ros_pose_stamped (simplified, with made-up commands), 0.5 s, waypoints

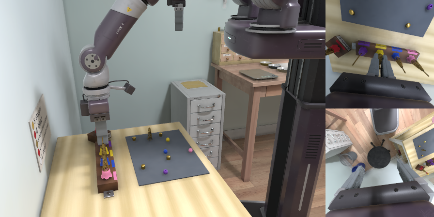R 321 -138 330, 0 0 -100, 0 100 0, 94. L 518 331 75, 0 0 -100, -34 94 0, 12. Base. Camera 285 980 431, 9 -92 -37, -100 -9 -2
right_pose: {position: {x: 0.3214, y: -0.1380, z: 0.3305}, orientation: {x: 0.000, y: -1.000, z: 0.000, w: 0.001}}
right_gripper: {position: 0.0940}
left_pose: {position: {x: 0.5179, y: 0.3310, z: 0.0755}, orientation: {x: 0.170, y: -0.985, z: 0.000, w: 0.002}}
left_gripper: {position: 0.0117}
base: {forward: 0.0000, left: 0.0000, turn_left: 0.000}

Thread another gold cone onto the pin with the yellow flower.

right_pose: {position: {x: 0.3217, y: -0.1379, z: 0.3304}, orientation: {x: 0.000, y: -1.000, z: 0.000, w: 0.001}}
left_pose: {position: {x: 0.5174, y: 0.3311, z: 0.0757}, orientation: {x: 0.170, y: -0.985, z: 0.000, w: 0.002}}
left_gripper: {position: 0.0267}
base: {forward: -0.0002, left: 0.0000, turn_left: 0.000}
